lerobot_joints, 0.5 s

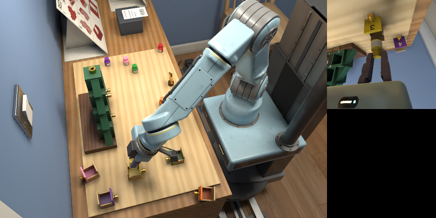R joints -44 21 -17 108 -24 35 35, 537 221 911, 43 -4 -90, 7 100 -1, 17. Torso joints 380. Camera 552 618 1678, -16 -59 -79, -97 25 0
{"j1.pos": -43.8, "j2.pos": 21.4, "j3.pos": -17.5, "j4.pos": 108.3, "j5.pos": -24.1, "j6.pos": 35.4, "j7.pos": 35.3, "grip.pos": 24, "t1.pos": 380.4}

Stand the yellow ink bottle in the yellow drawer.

{"j1.pos": -44.6, "j2.pos": 25.9, "j3.pos": -19.3, "j4.pos": 111.8, "j5.pos": -21.0, "j6.pos": 26.1, "j7.pos": 38.1, "grip.pos": 20, "t1.pos": 380.9}
